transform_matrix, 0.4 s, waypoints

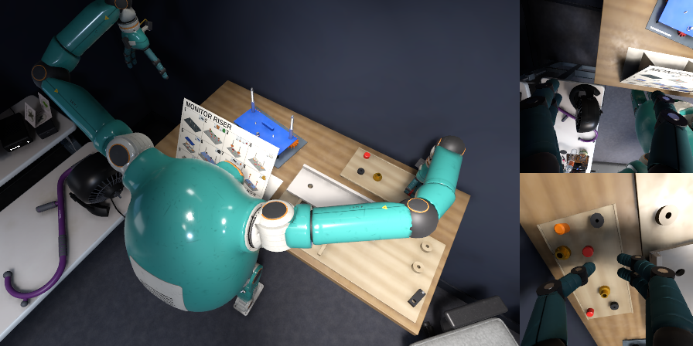R 484 -564 946, 0 1 -100, -95 31 1, 31, tips 0 -25 146, 12 23 147, -12 24 147. L 332 410 1216, -1 -1 -100, 0 -100 1, 126, tips 0 75 145, 12 -74 147, -12 -74 147. Base. Camera -220 -358 1876, 46 28 -84, 48 -88 -3
right matrix: -0.314 -0.950 -0.003 0.484 -0.950 0.313 0.013 -0.564 -0.011 0.007 -1.000 0.946; gripper: 0.031; thumb: 0.000 -0.025 0.146; index: 0.012 0.023 0.147; middle: -0.012 0.024 0.147
left matrix: 1.000 -0.001 -0.007 0.332 -0.001 -1.000 -0.007 0.410 -0.007 0.007 -1.000 1.216; gripper: 0.126; thumb: 0.000 0.075 0.145; index: 0.012 -0.074 0.147; middle: -0.012 -0.074 0.147
base: 0.000 0.000 0.000

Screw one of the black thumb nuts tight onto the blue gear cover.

right matrix: -0.321 -0.947 0.006 0.478 -0.947 0.321 0.003 -0.630 -0.005 -0.005 -1.000 0.905; middle: -0.012 0.023 0.147
left matrix: 1.000 -0.001 -0.008 0.332 -0.001 -1.000 -0.006 0.410 -0.008 0.006 -1.000 1.216
